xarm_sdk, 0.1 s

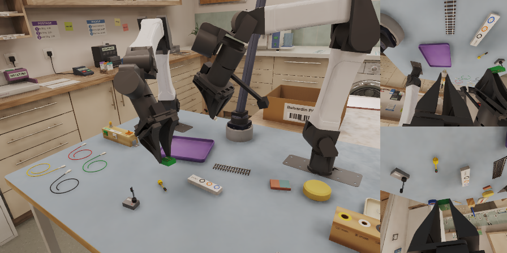R 388 0 101, 9 64 -77, -99 15 1, 24. L 221 44 171, 0 -53 -85, 100 2 -2, 10. Camera 755 422 424, -69 -61 -40, -64 76 -6
right.set_servo_cartesian([388.3, 0.1, 100.9, 179.6, 40.1, -99.1])
right.set_gripper_position(272)
left.set_servo_cartesian([220.7, 43.8, 170.5, -178.6, 32.0, 92.2])
left.set_gripper_position(117)

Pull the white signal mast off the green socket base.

right.set_servo_cartesian([413.5, 20.3, 93.7, 180.4, 37.6, -97.3])
right.set_gripper_position(159)
left.set_servo_cartesian([206.2, 51.2, 165.7, -179.2, 26.9, 94.3])
left.set_gripper_position(4)
